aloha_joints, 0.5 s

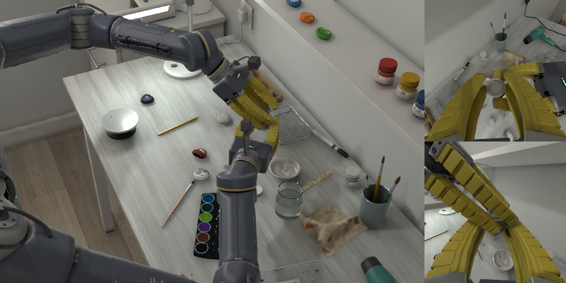R joints 50 17 -75 86 -41 -20 -77, 706 139 218, 68 73 1, 73 -68 0, 34. L joints 63 42 -69 101 74 -56 -149, 713 130 239, 55 -51 -66, -67 -74 1, 36. Camera 128 -846 1168, 30 68 -67, 91 -41 -1
[1.097, 0.732, -1.208, 1.760, 1.286, -0.974, -2.598, 0.33, 0.867, 0.290, -1.317, 1.496, -0.708, -0.355, -1.344, 0.31]

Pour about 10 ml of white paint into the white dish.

[1.098, 0.732, -1.209, 1.759, 1.291, -0.972, -2.606, 0.59, 0.872, 0.290, -1.321, 1.493, -0.706, -0.349, -1.345, 0.22]
